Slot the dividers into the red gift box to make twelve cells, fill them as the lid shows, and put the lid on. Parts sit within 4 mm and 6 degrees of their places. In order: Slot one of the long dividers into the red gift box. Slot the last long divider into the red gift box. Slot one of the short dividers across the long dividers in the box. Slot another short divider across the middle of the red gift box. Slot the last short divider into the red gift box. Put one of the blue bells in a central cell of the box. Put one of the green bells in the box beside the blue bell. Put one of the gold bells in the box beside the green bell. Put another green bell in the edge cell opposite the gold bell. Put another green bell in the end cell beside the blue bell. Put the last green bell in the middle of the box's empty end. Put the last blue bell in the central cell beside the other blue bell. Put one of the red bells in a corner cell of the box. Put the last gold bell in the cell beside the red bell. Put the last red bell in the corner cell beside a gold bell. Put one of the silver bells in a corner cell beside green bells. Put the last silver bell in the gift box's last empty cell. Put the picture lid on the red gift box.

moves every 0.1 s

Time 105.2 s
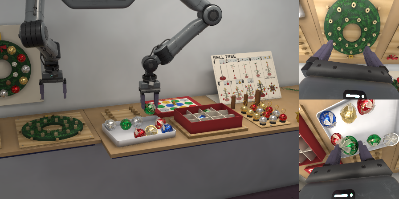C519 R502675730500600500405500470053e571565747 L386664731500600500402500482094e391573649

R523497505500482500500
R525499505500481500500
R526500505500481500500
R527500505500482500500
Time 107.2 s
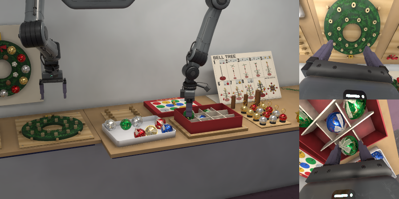C519 R550689740499600500493500400053e580548752 L386664731500600500402500482094e391573649

R500511500500500500508
hold
hold
hold
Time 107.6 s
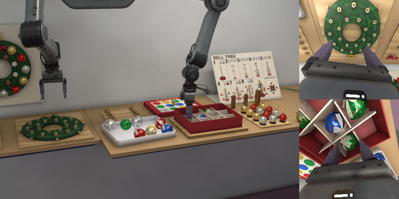C519 R550690740500600500493500400061e579550752 L386664731500600500402500482094e391573649

hold
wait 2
R500488500
R497476500
R490476499501499499500
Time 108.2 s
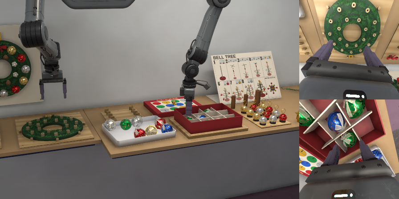C519 R549684740500600500493500400061e581546752 L386664732500600500402500482094e391573649

R480483498500498500500
R466492496500497500500e496506506
R458499496500496500500
R451503496500495500500
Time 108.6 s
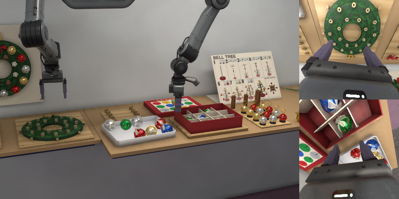C519 R533681738500600500498500400061e580548754 L386664732500600500402500482094e391573649

R451504495500495500500
R450503495500496500500
R451503495500496500500
R451503495500495500500
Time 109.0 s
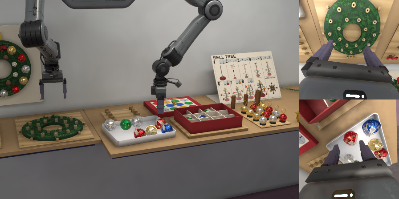C519 R512682736500600500505500400061e572560755 L386664731500600500402500482094e391573649

R451503495500495500500e476530507
R451503496500495500500
R451503496500495500500
R451503494500495500500
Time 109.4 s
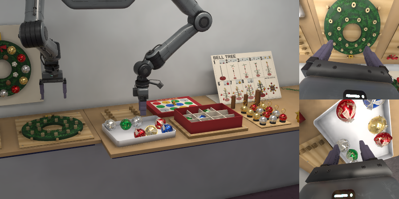C519 R490684734500600500513500401061e561573757 L386664732500600500402500482094e390573649

R452504495500496500500
R457503496500496500500
R465502497500497500500
R481501498500498500500
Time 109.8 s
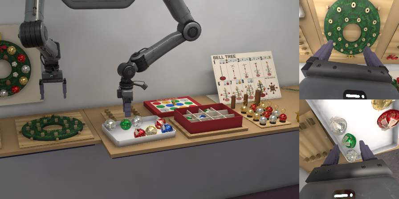C519 R472685732500600500518500402061e548584755 L386664731500600500402500482094e390573649

R494500499
hold
hold
R500512500
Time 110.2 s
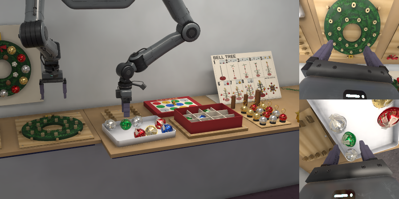C519 R472685732500600500519500402061e547585754 L386664731500600500402500482094e391573649

R500525500e488505504
R500528500
R500525501
R501515500
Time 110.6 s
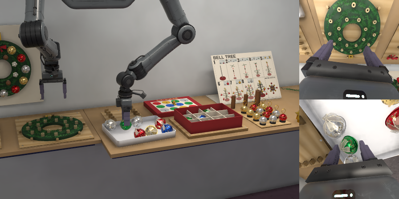C519 R472697732500600500518500402061e541588755 L386664731500600500402500482094e391573649

hold
hold
R501500501500500500481
R500500500
hold
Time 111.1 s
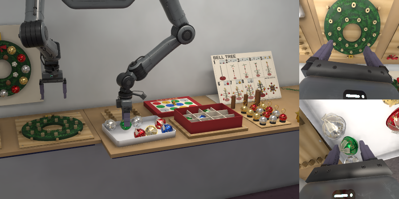C519 R472697732500600500518500402061e541588755 L386664731500600500402500482094e391573649

hold
hold
hold
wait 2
R500485500
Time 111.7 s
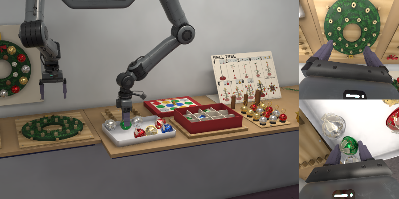C519 R472696732500600500519500402053e541588755 L386664731500600500402500482094e391573649

R501469501
R506460502
R512458502
R525466504500501500500
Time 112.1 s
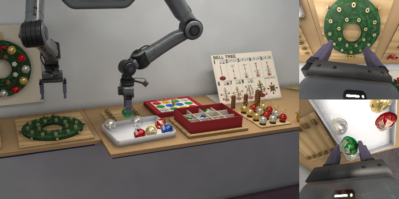C519 R476679732500600500518500402053e550582755 L386664731500600500402500482094e391573649

R537477507500502500500
R546489510500502500500
R550496510500502500500e532465507
R553500510500502500500e530464504
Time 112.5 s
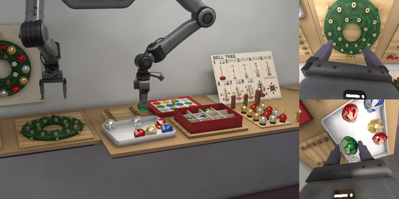C519 R496675737500600500515500401053e565568758 L386664731500600500402500482094e391573649

R553500510500502500500e528465499
R553500510500502500500e525465496
R552500510500502500500
R553501510500502500500
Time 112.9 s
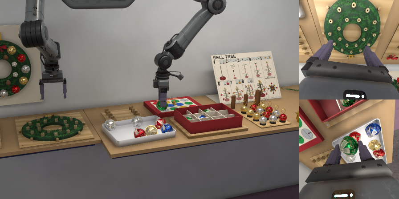C519 R520675741500600500512500401053e576553756 L386664731500600500402500482094e391573649

R553500510500503500500
R552500510
R552500510500502500500
R553500510500502500500
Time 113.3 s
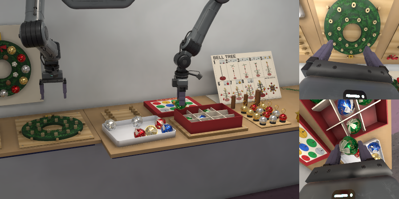C519 R543675746500600500509500400053e583540754 L386664731500600500402500482094e391573649

R553500510500502500500
R552500510500502500500
R552500511500502499500
R553500511500502499500
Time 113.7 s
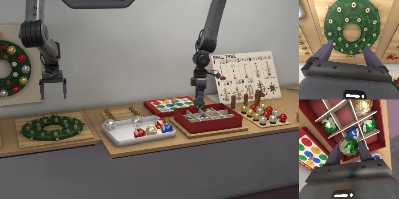C519 R566675751500600500506500400053e585532752 L386664731500600500402500482094e391573649

R552500510500502500500
R552500510500502500500
R551501510500502500500
R546506509500502500500
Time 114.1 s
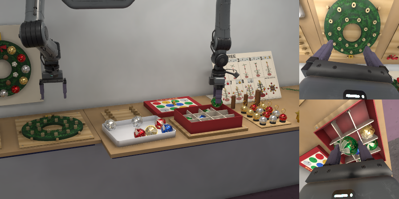C519 R589675756500600500503500400053e586530751 L386664732500600500402500482094e391573649

R538513507500502499500
R525523505
R513530503e489534508
R504529501500500500500
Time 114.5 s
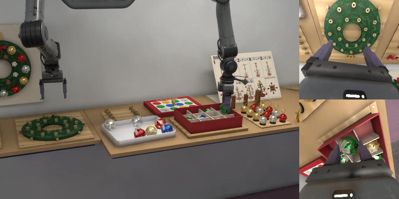C519 R599686758500600500501500400053e583540753 L386664731500600500402500482094e391573649

R501522502500500500510
R501511499500500500509
R500503499
hold
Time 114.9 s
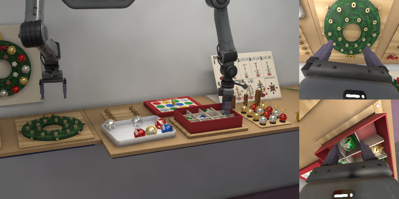C519 R599690758500600500501500400063e580547754 L386664731500600500402500482094e391573649

hold
hold
hold
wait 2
R499487500
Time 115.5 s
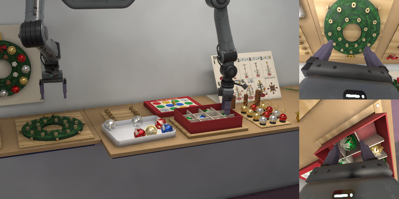C519 R599690758500600500501500400062e580547754 L386664731500600500402500482094e391573649

R496474498
R490474493500499500500
R477484488500498500503
R464494482500497500500
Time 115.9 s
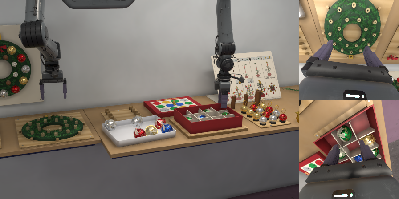C519 R591680754500600500503500400062e584536752 L386664731500600500402500482094e391573649

R457501477500496500500
R453503475500495500500
R452503474500495501500
R453503474500496501500
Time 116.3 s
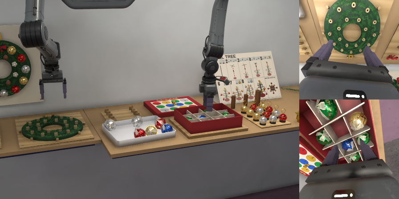C519 R571681743500600500511500401065e584537751 L386664731500600500402500482094e391573649

R453503473500496500500
R452504474500495500500
R453504475500495500500e492521501
R453503475500495500500e491523501
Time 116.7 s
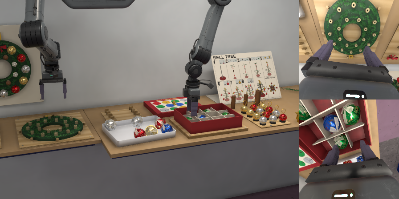C519 R550683731500600500518500402065e582544751 L386664731500600500402500482094e391573649

R452503475500495500500e490525499
R453503474500496500500e488528496
R453503474500496500500e486529495
R458503477500496500500e485527495
